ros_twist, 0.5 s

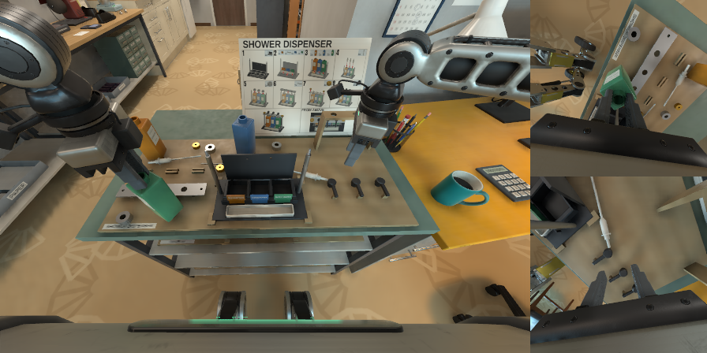R 430 -213 122, 0 1 -100, 93 -36 0, 44. L 323 242 166, 0 0 -100, 96 27 0, 23. Base. Head 0 52. Camera 115 1 434, 62 0 -79, 0 -100 0

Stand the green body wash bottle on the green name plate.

right_twist: {linear: {x: 0.000, y: 0.000, z: 0.000}, angular: {x: 0.00, y: 0.00, z: 0.00}}
right_gripper: {position: 0.044}
left_twist: {linear: {x: 0.009, y: -0.196, z: 0.121}, angular: {x: 0.01, y: 0.00, z: 0.95}}
left_gripper: {position: 0.012}
cmd_vel: {linear: {x: 0.000, y: 0.000}, angular: {z: 0.000}}
head: {pan: 0.00, tilt: 0.00}
